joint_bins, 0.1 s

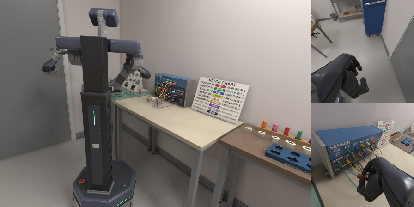R joints -45 51 46 95 -83 -100 81, 505 -266 221, 37 -14 -92, -30 -95 3, 2, tips 18 35 105, 18 58 107, 6 45 63, -10 43 56, -22 42 50. L joints 4 104 97 85 57 55 -100, 352 635 248, 34 28 -90, 85 -49 17, 11, tips 17 -28 107, 17 -66 107, 6 -43 74, -10 -41 66, -22 -39 59. Torso joints 609. Base. Camera -1150 -421 496, 95 3 -30, 5 -100 6

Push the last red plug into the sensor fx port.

134 134 127 116 122 123 140 0 128 128 128 128 128 128 128 128 128 128 128 128 128 128 128 128 128 128 128 128 128 128 30 128 128 128 128 128 128 128 128 128 128 128 128 128 128 128 128 128 128 128
